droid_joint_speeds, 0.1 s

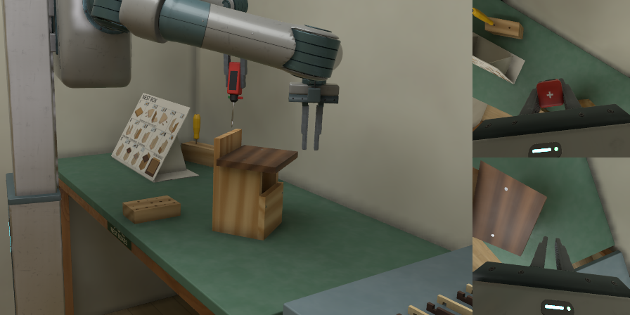R joints 75 42 -83 106 78 -90 0, 586 -216 264, 0 0 -100, 89 -46 0, 20. L joints 109 46 -114 117 92 -78 116, 560 258 372, 8 7 -99, 74 -68 1, 42. Torso joints 881. Base. Camera -179 -1509 599, 38 89 -25, 92 -38 3

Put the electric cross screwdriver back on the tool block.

[0.01, 0.00, 0.00, 0.00, 0.01, -0.01, 0.00, 0.84, -0.02, 0.36, -0.15, -0.32, -0.01, -0.06, 0.12, 0.75, -0.006, 0.000, 0.000, 0.00]
